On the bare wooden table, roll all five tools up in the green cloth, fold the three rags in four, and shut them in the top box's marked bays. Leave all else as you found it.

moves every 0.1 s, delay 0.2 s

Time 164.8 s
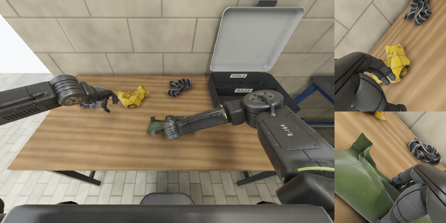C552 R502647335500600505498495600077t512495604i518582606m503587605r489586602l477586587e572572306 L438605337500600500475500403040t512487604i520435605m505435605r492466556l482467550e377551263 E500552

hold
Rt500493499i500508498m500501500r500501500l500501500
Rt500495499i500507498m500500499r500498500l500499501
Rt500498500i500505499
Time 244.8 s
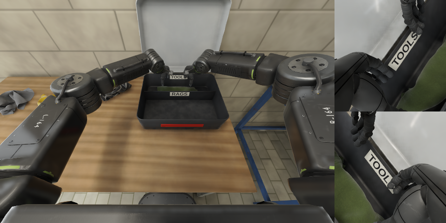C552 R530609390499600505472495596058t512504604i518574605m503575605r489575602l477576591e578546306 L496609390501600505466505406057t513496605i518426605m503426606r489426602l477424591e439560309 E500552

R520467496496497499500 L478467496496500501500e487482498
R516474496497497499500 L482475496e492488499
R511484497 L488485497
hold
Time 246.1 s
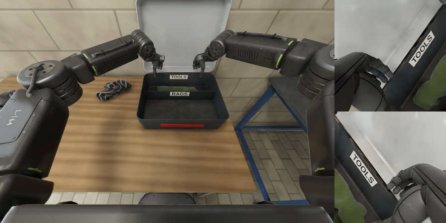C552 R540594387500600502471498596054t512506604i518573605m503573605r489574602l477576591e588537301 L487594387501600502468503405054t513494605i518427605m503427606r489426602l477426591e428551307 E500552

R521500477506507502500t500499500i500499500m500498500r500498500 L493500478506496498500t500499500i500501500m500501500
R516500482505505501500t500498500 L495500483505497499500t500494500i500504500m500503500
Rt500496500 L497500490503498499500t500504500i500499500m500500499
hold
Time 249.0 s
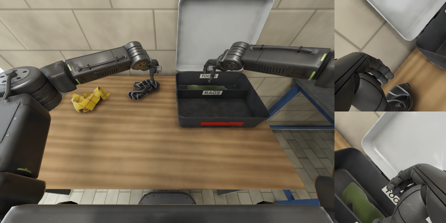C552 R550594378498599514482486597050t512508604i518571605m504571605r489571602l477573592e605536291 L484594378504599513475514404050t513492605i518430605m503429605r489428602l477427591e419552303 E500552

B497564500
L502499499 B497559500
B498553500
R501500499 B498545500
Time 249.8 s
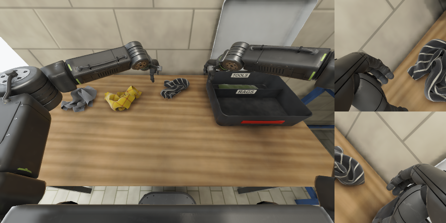C552 R551594378498599514482486597050t512508604i518571605m504571605r489571602l477573592e604536291 L485594378504599513475514404050t513492605i518430605m503429605r489428602l477427591e419552303 E500552

hold
hold
hold
hold
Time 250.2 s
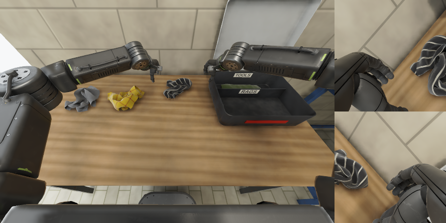C552 R551594378498599514483486598050t512508604i518571605m504571605r489571602l477573592e602536291 L485594378504599513475514404050t513492605i518430605m503429605r489428602l477427591e416552303 E500552

hold
Li500499500
Lt500504500i501495501m500497500r500505499l500501500
Lt500510500i501488501m501491501r501520492l501513500
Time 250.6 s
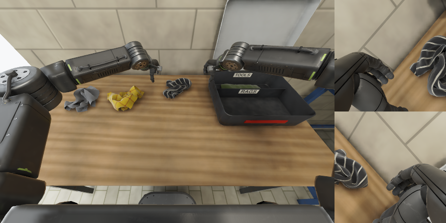C552 R551594378498599514482486597050t512508604i518571605m504571605r489571602l477573592e602536291 L484594378504599513475514404050t513492605i518430605m503429605r489428602l477427591e416552303 E500552

Lt500515499i502487500m502485500r502535473l505533490
Lt500514498i501490498m502485499r502531459l506539470
Li501493498m501490499r502516466l503524461
Ll501507473
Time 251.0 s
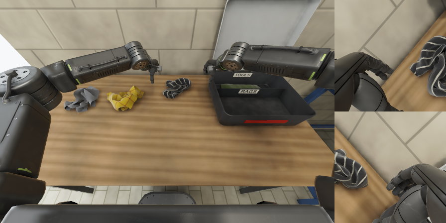C552 R550594378498599514482486597050t512508604i518571605m504571605r489571602l477573592e602536291 L484594378504599513475514404074t513504605i519416606m504418606r490458585l480452587e416552303 E500552

Lt500502500l500498488
Lr500500496l500499495
Ll500500497
hold
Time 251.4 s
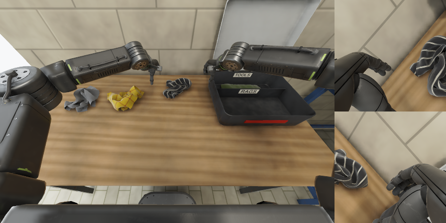C552 R551594378498599514482486597050t512508604i518571605m504571605r489571602l477573592e602536291 L484594378504599513475514404080t513510603i520411604m505411605r492467558l482467552e416552303 E500552

Rt500499500
Rt500496501i500505501m500503501r500495499l500499500
Rt500489501i501512501m501509501r500480492l501487500
Rt500485499i502513500m501515500r501465473l504467490
Rt500486498i502510498m502515499r502470459l505463471
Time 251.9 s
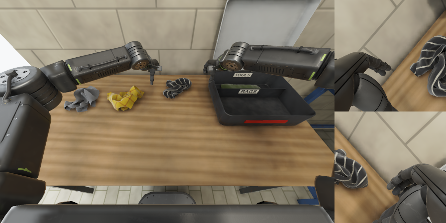C552 R551594378498599514482486597055t512506605i518574606m504572606r489568602l477572592e602536291 L484594378504599513475514404080t513511603i520411604m505411605r492467556l482467550e416552303 E500552

Ri501507498m501510499r502484466l503477462
Rr501497483l501492470
hold
Rr500500496l500500495
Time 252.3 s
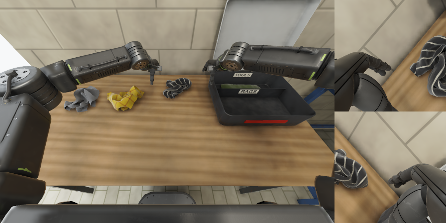C552 R551594378498599514482486597081t512490603i520586605m505589605r492533561l482533559e602536291 L484594378504599513475514404080t513510603i520411604m505411605r492467556l482467550e416552303 E500552

R500499495501499500500t500504501i500496501m500496500 L503502498500502500500t500496501i500505501m500505500
R501498486501497500500t500507502i500496501m500497500l500501498 L508507498499505500500
R503496474503494501500t500501500m500499500l500500499 L517513497498510501500t500491501i500508500m500509500
R505495459504491501500t500503500i500495500m500495500 L525521496497515502500t500488500i500510500m500511500
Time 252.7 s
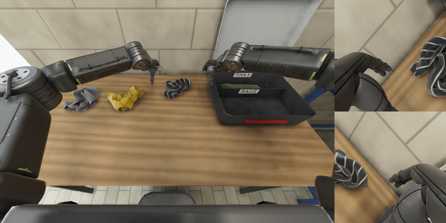C552 R551594377498599514482486597081t512492604i520586605m505587605r492533556l482533551e602536291 L485594378504599513474514404080t513508604i520414605m505413605r492467556l482467550e416552303 E500552

R507494449505488502500t500508500i500490500m500490500 L531526496496519502500t500492501i500503500m500503500r500499499
R507494443506486502500t500512500i500489500m500488500e537508456 L533528496496520502500t500501500i500501500m500501500r500499500
R506495441506485503500t500512500i500490500m500489500e535508452 L531527497496518502500t500498500i500505500m500504500
R505497440506484503500t500508500i500497500m500496499r500501499 L528525498497516502500t500491499i500512500m500511500
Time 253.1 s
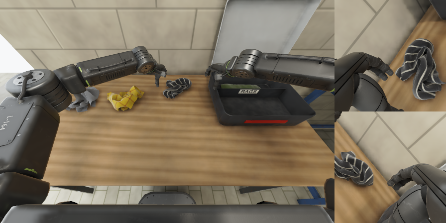C552 R552593365495598518473481594067t512499605i520578606m505579605r492533556l482533550e610537283 L493601377504600508458509410063t513498605i520422605m505422605r492466555l482467550e420555305 E500552

R505498440506484503500t500502500m500499500r500501500 L524523499498514502500i500512500m500512500
R505499440506484503500t500501500i500501500m500499500 L522522499498513502500t500490500i500505500m500507500
R505500440506484504500t501508500i500496500m500495500r500500499 L520521500498512501500t500496500i500505500m500505500
R505500440507483504500t500501500i500499500m500499500r500499500 L518520500498510501500t500496500m500504500
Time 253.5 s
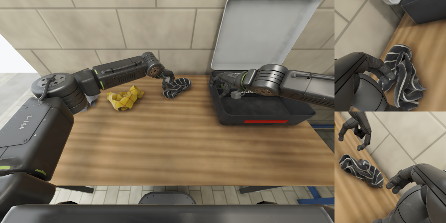C552 R554591347489596524458473587052t512508605i520572605m505573605r492534555l482533550e622541267 L502609377502600504442505418045t513491604i520433605m505432605r492466556l482467550e429559307 E500552

R504500440507483505500t500502500m500499500 L516519501498509501500t500497500
R503499440507482505500t500507499i500496499m500496499r500500499l501500499 L514517501499508501500t500496500i500503500m500502500
R502499445506484505500t499500500i500499500m500498500r500500501l501500500 L511515501499506501500t500489499i500506499m500505499r500500498l500500498
R502499455505486505500t500502500i500498500m500498500r500500501 L507511501499504501500t500499500i500501500m500501500r500501500l501500500
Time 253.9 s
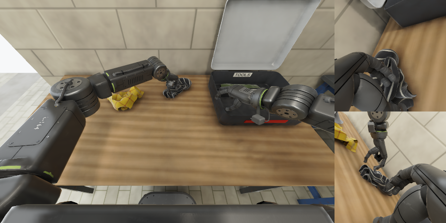C552 R556591328480594529445465576047t513511605i520571605m505570605r492533555l482533550e629549247 L508616377501600501433502426036t513486604i520437605m505437605r492466556l482467550e436563309 E500552

R501499468504490504500t500496500r500500501 L504507501i500498500m500499500
R500499481 Lr500500501l500500501
R499500491 L500501500
hold
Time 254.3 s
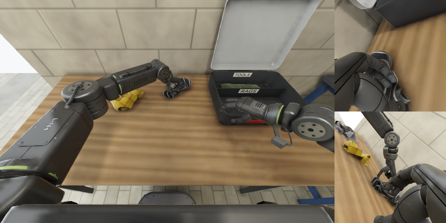C552 R557591315471591530436458565043t513513604i520568605m505568605r492533556l482533550e629558229 L510620378500600500430500429032t513483604i520438605m505438605r492467555l483467550e442566309 E500552

hold
hold
hold
hold
hold
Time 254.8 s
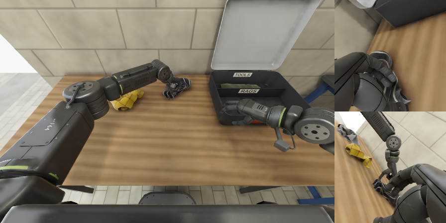C552 R557591313470590530436457564044t513511604i520568605m505568605r492533556l482533550e629559226 L511620378500600500430500429034t513484604i520437605m505437605r492466556l482467550e442566309 E500552

R499500500
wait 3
L499503499500504500500t500498500i500502500m500502500
L500506498501508500500t500495500
L501512498500513500500t501485497i500507499m500506498r500500498l500500498
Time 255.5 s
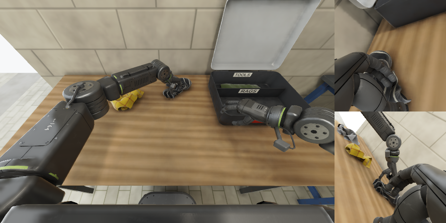C552 R557592313470590530436457564044t513511604i520568605m505568605r492533556l482533550e629558226 L510620378500600500430500429034t513484604i520437605m505437605r492466556l482467550e442566309 E500552

L501516498500514500500t500496500i500504500m500504500r499500500l501500500
L500519498500512500500t500497500i500502500m500502500
L500519499t500492498i499505499m500505499r500500499l500499499
L499520499t500502500i501500500m500499500r501500500l500500501
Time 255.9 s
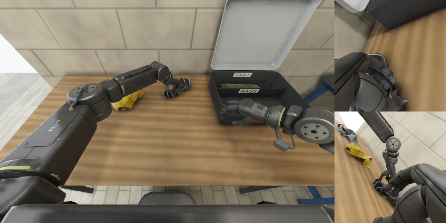C552 R557592313470590530436457564044t513511604i520568605m505568605r492533556l482533550e629558226 L511623378500600500422500437019t513474603i520443605m505442604r492466555l482467549e444569308 E500552

L499519499t500496499i500503500m500502500r500500499l500500499e511507498
Re500501501 L499517499500501500500t499507502i501498501m500499502r500500501l500500501
L499512499m500500501
L499507499t500505501
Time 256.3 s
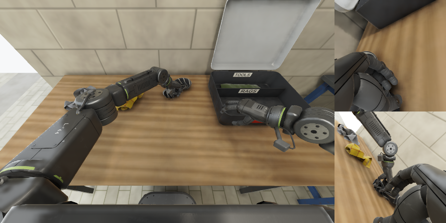C552 R557592313470590530436457564044t513511604i520568605m505568605r492533556l482533550e629558226 L511630378500600500418500442017t513473603i520444605m505443604r492466555l482467550e447572307 E500552

hold
hold
hold
Lt500497500i500503500m500503500
